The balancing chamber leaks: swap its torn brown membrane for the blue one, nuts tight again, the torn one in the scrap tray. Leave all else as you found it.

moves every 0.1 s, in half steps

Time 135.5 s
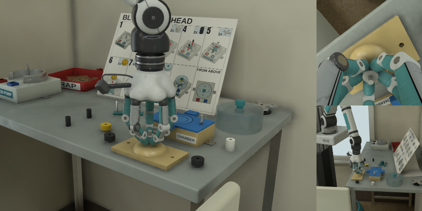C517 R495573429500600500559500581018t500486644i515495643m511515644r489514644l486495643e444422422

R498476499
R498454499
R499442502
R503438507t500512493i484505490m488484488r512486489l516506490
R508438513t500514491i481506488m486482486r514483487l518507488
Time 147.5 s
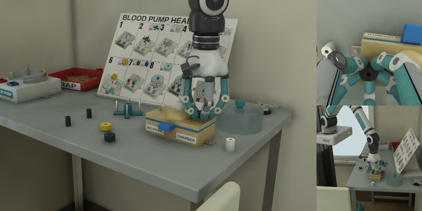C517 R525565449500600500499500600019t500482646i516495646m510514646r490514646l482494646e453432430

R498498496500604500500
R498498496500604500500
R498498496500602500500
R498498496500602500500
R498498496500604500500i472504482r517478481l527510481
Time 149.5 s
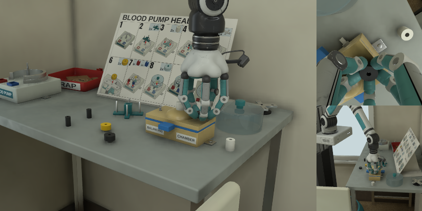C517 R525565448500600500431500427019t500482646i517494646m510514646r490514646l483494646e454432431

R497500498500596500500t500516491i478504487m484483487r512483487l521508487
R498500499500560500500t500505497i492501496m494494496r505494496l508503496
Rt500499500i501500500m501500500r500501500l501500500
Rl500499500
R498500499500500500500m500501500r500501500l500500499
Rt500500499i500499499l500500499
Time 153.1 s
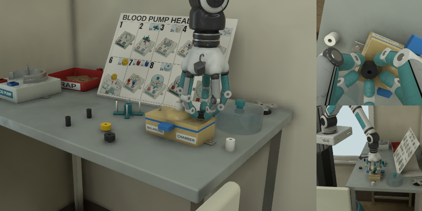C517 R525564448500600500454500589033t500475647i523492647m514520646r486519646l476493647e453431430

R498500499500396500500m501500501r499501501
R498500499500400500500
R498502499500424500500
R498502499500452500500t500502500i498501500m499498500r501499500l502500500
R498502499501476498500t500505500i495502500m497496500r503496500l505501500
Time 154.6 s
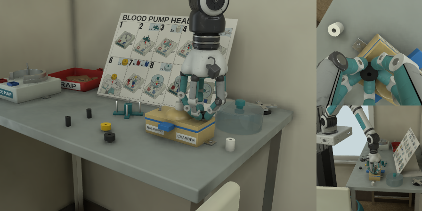C517 R525565449500600500437500578019t500483646i516495646m512514646r490514646l483494646e454432431

R498496499500602500500i473508481m481477480
R498496499500602500500
R498496499501604498500
R498496499501604498500
R498496499500602500500
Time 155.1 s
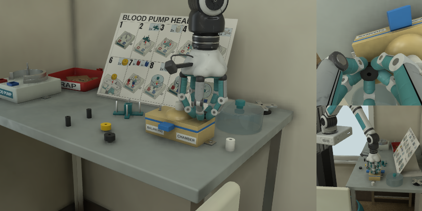C517 R525565449500600500539500592019t500483646i516495646m512514646r490514647l483494646e453432431

R498496499500602500500
R498496499500602500500
R498496499500602500500i473507480m481478480l526511481
R499496497500602500500
R499496497501604498500
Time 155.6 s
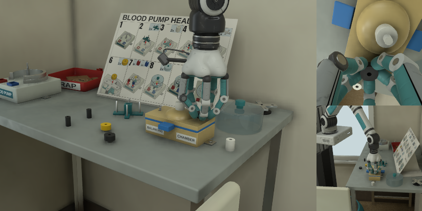C517 R525565449500600499598500520019t500483646i516495646m512514646r490514646l483494646e454432431

R499496497501604498500
R499496497500602500500
R498496499502602501500
R498496499500602500500
R499496497500602500500
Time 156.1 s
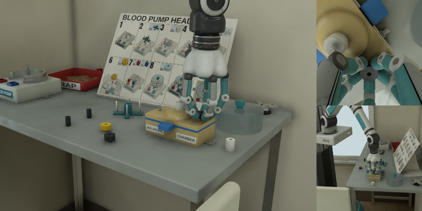C517 R525565449499600500572500430019t500483646i516495646m512514646r490514646l483494646e454432431

R499496497501602498500
R498496499501604498500
R498496499500604500500m480478481l526511482
R498498499500602500500
R498498499500602500500
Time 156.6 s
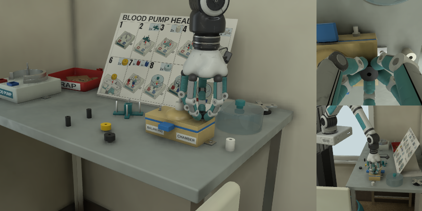C517 R526565449500600500483500402019t500483646i516495646m511514646r490514646l483494646e454432431

R497496498500602500500
R497498498501602498500
R498498499501602498500
R498496499500596500500t500515491i479505486m484483486r513481485l520509487
R498498499500560500500t500505497i492502496m494494496r505493496l507503496
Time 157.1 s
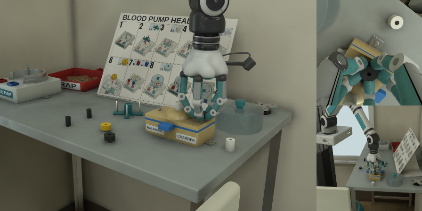C517 R526565449500600500412500453020t500482646i517495646m511514647r490514647l483494646e454432431

Rt500499500i501500500m501500500r501500500l500499500
R498498499500504500500r500501500l499500500
R498498499500500500500m500501500
Rt500500499i500500499r499500499l500500499
Rt500497499i502499499m501502499r498502499l498499499
Rt500494499i505498499m503505499r496505499l495499499
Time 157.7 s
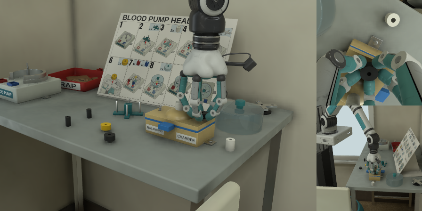C517 R526565449500600500410500456025t500479646i519494646m513516647r488517647l480493646e454432431

Rt500495500i505498500l495499500
R498498499500498500500m501503500r498503500l497500501
R498494499500484500500t500500501l499500501
R498490499500466500500
R498492499500436500500
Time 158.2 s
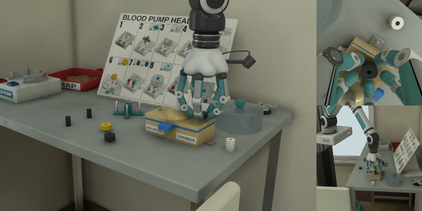C517 R525564449500600500416500445034t500475646i524492646m515520646r485521646l476492647e453431430

R498496499500410500500
R498498499500398500500
R498498499500396500500
R498498499500396500500
R498498499500396500500
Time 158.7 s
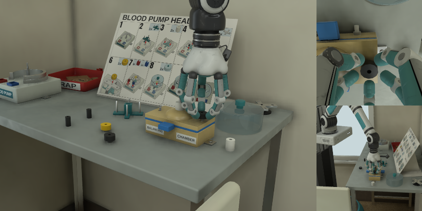C517 R525564449500600500504500400034t500475647i524492646m515520646r485521646l477492646e453431430

R498498499500396500500
R498498499500396500500
R498498499500396500500
R498498499500396500500
R498498499500396500500
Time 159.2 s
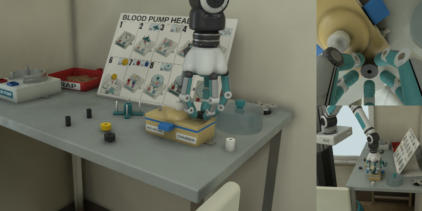C517 R525564449500600500586500448034t500475647i524492646m515520646r485521646l477492646e453431430

R498498499500396500500
R498498499500396500500
R498498499500396500500
R498498499500396500500
R498498499500396500500
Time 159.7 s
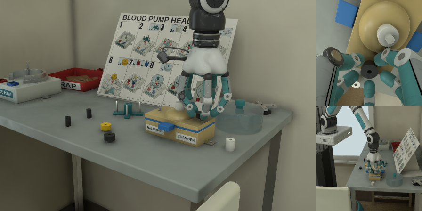C517 R525564449500600500590500543034t500475647i524492646m515520646r485521646l477492646e453431430

R498500499500394500500
R498500499500394500500i500499501
R498498499500396500500
R498498499498396499500
R498498499498396499500
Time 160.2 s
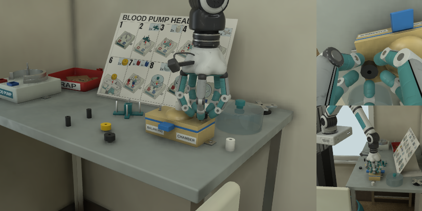C517 R525564449500600500513500599034t500475647i524492647m515520646r485521646l477492646e453431431

R498498499500396500500
R498498499500396500500
R498498499500396500500
R498498499500396500500
R498498499500400500500
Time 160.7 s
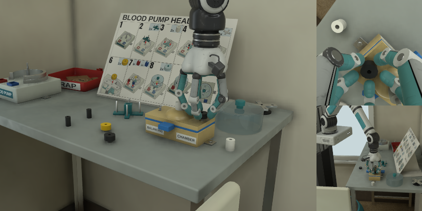C517 R525564449500600500431500572034t500475647i524492647m514520646r485521646l477492646e453431430

R498502499500424500500
R498506499500452500500t500502500i498501500m500499501r500500501l501501500
R498504499500476500500t500505500i495502500m498497501r502497501l504502500
Rt500505500i495502500m497496500
Rt500505500i495502500m496495500r503495500l505501500
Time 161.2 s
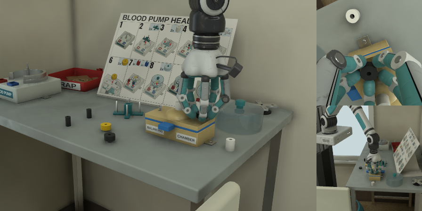C517 R525565449500600500408500538027t500479647i520494647m513517647r487519647l480494647e454432431

Ri494502500m496495500r504495500l505501500
Rt500500499i494502500m496495500r504495500l503500500
Rt500499499i499500499m500500499r504495499l500500499
R498500499501508498500t500507497i491503495m494492495r505493495l509503495
R500500500501544498500t500516493i481507488m488483488r511485489l520507489
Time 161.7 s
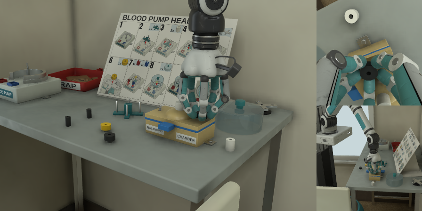C517 R525565449500600500409500540022t500480647i517494647m511515647r489515648l481494647e453432431

R501498498500582500500t500522488i472510480m482476480r516477481l529509481
R498498499500598500500t500522487i471510479m481475479r516476480l529509481
R498498499500602500500i471509479
R498498499500602500500l527509481
R498498499500602500500m482474479r516476480
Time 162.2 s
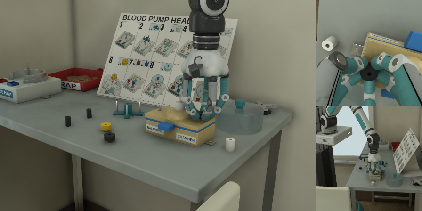C517 R525565449500600500482500598020t500482646i516495647m510515647r490515646l483494646e454432431

R498498499501602498500
R498498499501602498500
R498498499500602500500
R498498499502602501500
R498498499500602500500
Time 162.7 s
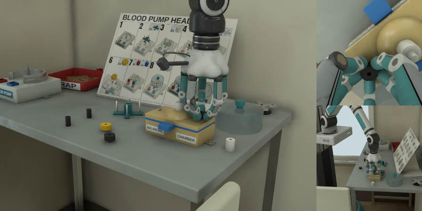C517 R525565449500600500571500570020t500482646i516495647m511515647r490515646l483494646e454432431

R498498499500602500500
R498498499501602498500
R498498499501602498500
R498498499500602500500
R498498499500604500500m483474479r515475480l527510481
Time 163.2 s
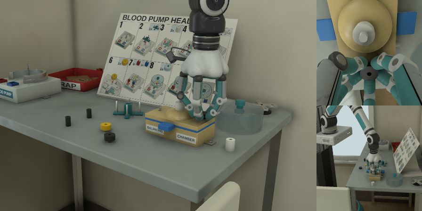C517 R525565449500600500598500481020t500482646i516495647m511515647r490515646l483494646e454432431

R498498499500602500500
R498498499501602498500
R498498499501602498500
R498498499500602500500
R498498499500602500500
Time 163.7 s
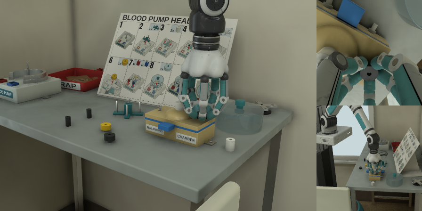C517 R525565449500600500540500408020t500482646i516495647m511515647r490514646l483494646e454432431

R498498499500602500500
R498498499500602500500
R498498499500602500500
R498498499501602498500
R498498499501602498500
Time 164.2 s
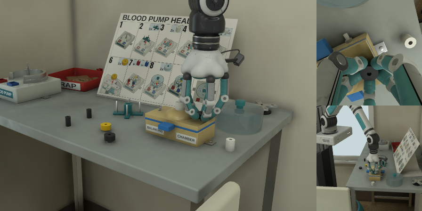C517 R525565449500600500447500415020t500482646i516495647m511515647r490514646l483494646e454432431

R498498499500602500500
R498498499500596500500t500516491i477507485m487479485r512481486l521508487
R498498499500560500500t500506497i492502496m495493496r504493496l507503496
Rt500499500i501500500m500501500r499500500l500499500
hold
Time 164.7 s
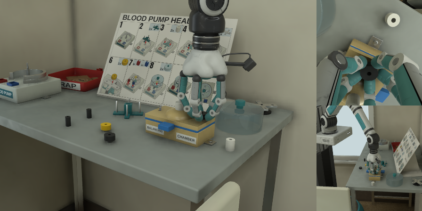C517 R525565449500600500410500456022t500481647i518494647m512515647r490516647l482494647e454432431

R498500499500500500500m500500499r500500499l500500499
Rt500500499i500500499m500500499r500500499l500500499
Rt500497499i502499499m501502499r498502499l498499499
Rt500494500i507498500m503505500r496504500l495498500
R498498499t500494500i507498500m503505500r496504500l494498500
R498496499500498500500t500498500i504499500m502503500l496499500
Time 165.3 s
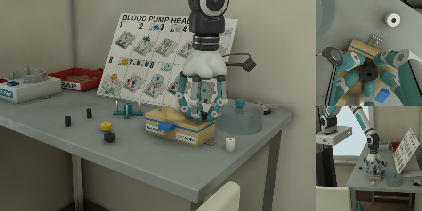C517 R525565449500600500410500456033t500475646i523493647m514520647r486519646l477492646e454432431

R498492499500484500500r499501500l499500500
R498488499500466500500t500501500i499500500m500499500
R498490499500436500500
R498496499500410500500
R498500499500398500500
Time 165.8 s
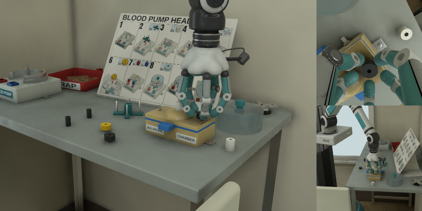C517 R525564449500600500439500420034t500475646i524492647m515520647r485521646l476492646e453431430

R498500499500396500500
R498498499500396500500
R497498498500396500500l498500501
R498498499500396500500l499500501
R498498499500396500500
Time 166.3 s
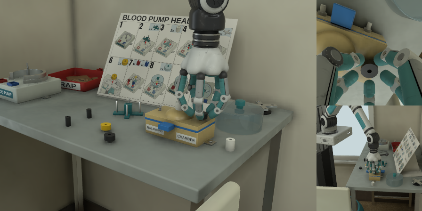C517 R525564449500600500542500409034t500475646i524492647m515520647r485521646l476492647e453431430

R498498499500396500500
R498498499500396500500
R498498499500396500500
R498498499500396500500
R498498499500396500500
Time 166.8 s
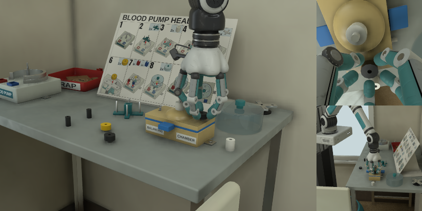C517 R525564449500600500599500486034t500475646i524492647m515520647r485521646l476492647e453431430

R498498499500396500500
R500498500500396500500
R500498500498396499500
R498500499498396499500
R497498498500396500500
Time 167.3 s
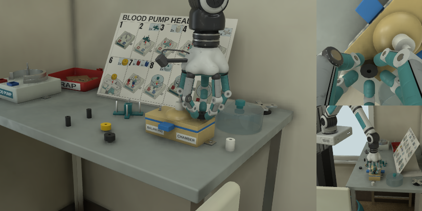C517 R525564449500600500566500575034t500475646i523493646m515520647r485521646l476492647e453431431

R497498498500396500500
R498498499500394500500
R500498500500394500500
R500498500498396499500
R498498499498396499500
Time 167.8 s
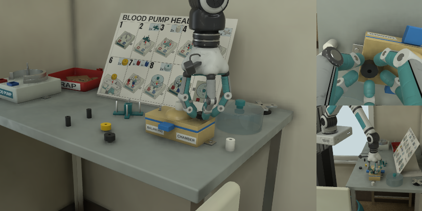C517 R526564449500600500473500596034t500475646i523492647m514520646r485521646l476492647e453431431

R498498499500396500500
R497500498500396500500
R498500499500400500500m500501500
R498502499500424500500
R498506499500454500500t500501500i499500500m499499500r501499500l502501500
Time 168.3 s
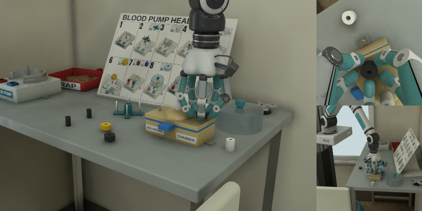C517 R525564449500600500410500544034t500475646i523492647m515520647r485521646l476492647e453431430

R498504499500478500500t500504500i495501500m497496500r503496500l505502500
Rl505502500
R498498499t500504500i495502500m497496500r503496500l506502499
Rt500504500i495502500m497496500r503496500l506502499
Rt500504500i495502500m497496500r503496500l505502500
